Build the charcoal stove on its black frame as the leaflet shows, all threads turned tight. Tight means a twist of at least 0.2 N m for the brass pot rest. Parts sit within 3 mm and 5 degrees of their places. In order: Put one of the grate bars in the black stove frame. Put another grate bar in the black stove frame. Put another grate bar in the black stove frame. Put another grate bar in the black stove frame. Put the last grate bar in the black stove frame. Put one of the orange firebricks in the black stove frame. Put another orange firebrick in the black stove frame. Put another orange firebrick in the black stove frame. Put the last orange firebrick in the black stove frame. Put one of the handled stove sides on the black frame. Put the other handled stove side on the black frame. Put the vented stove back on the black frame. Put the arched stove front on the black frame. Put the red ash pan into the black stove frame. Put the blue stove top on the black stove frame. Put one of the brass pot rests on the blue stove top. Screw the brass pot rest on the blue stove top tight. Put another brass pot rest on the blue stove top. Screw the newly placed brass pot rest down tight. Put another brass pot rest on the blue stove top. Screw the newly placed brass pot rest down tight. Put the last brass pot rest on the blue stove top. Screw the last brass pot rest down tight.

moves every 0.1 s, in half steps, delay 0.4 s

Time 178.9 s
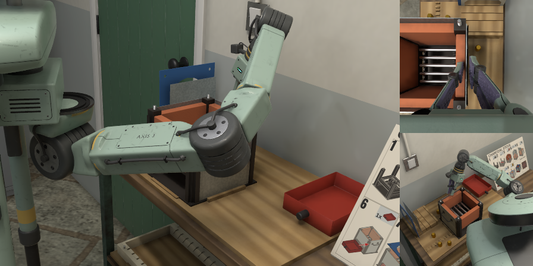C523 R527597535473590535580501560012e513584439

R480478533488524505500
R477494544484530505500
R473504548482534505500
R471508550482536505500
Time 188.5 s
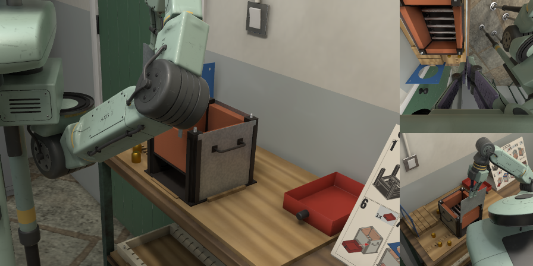C523 R480554506483596522420500440001e491556426

R504512502
R498514498
R496514498
R498508498
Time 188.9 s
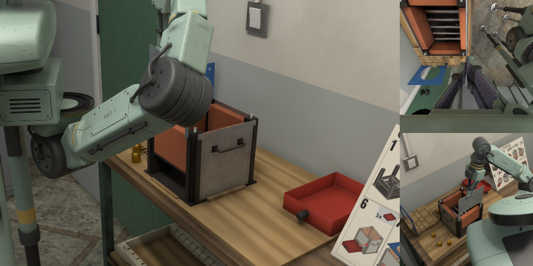C523 R484556509483596521420499440001e493556428

hold
hold
hold
R498490500
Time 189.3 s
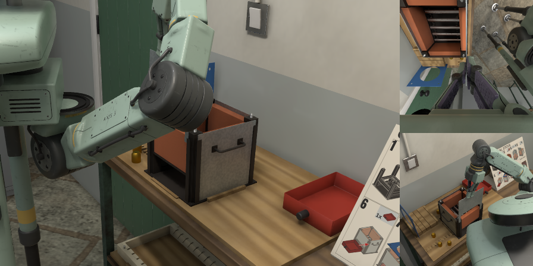C523 R484559509483596522420500440001e493557426

R498478500
R498472500
R498478500
R498488500
hold
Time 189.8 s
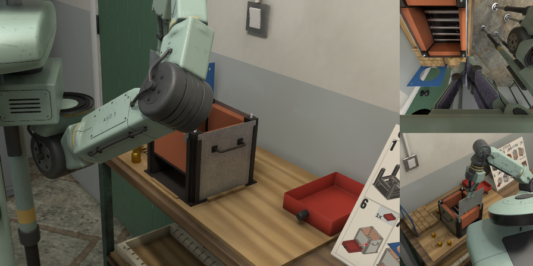C523 R484558509483596522420500440001e493557426

hold
hold
hold
hold
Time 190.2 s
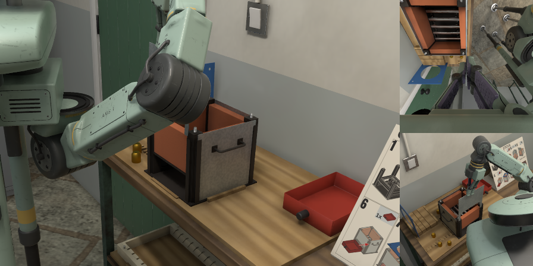C523 R483554509483596522420500440001e492555428

R500498498
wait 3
R506500498e508508501
R512502497
R510508497
R502514500
R500518500
R500516498
